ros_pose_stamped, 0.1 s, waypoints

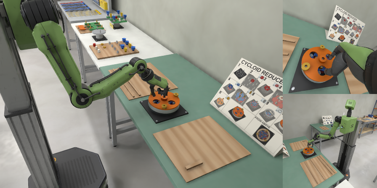R 541 -249 950, 10 9 -99, 90 -44 5, 24, tips 15 20 124, 15 74 125, 7 44 74, -10 40 66. Base. Camera 48 -1018 1570, 37 74 -56, 90 -44 2
pose: {position: {x: 0.5405, y: -0.2485, z: 0.9503}, orientation: {x: -0.845, y: -0.529, z: -0.069, w: 0.013}}
gripper: {position: 0.0238}
thumb: {thumb_x: 0.0150, thumb_y: 0.0201, thumb_z: 0.1243}
index: {index_x: 0.0153, index_y: 0.0738, index_z: 0.1252}
middle: {middle_x: 0.0066, middle_y: 0.0439, middle_z: 0.0741}
ring: {ring_x: -0.0099, ring_y: 0.0402, ring_z: 0.0657}
base: {forward: 0.0000, left: 0.0000, turn_left: 0.000}

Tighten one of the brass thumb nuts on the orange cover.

pose: {position: {x: 0.5443, y: -0.1948, z: 0.9503}, orientation: {x: -0.771, y: -0.637, z: -0.023, w: 0.001}}
gripper: {position: 0.0237}
thumb: {thumb_x: 0.0154, thumb_y: 0.0202, thumb_z: 0.1238}
middle: {middle_x: 0.0066, middle_y: 0.0439, middle_z: 0.0743}
ring: {ring_x: -0.0105, ring_y: 0.0410, ring_z: 0.0648}
base: {forward: 0.0001, left: 0.0000, turn_left: 0.000}
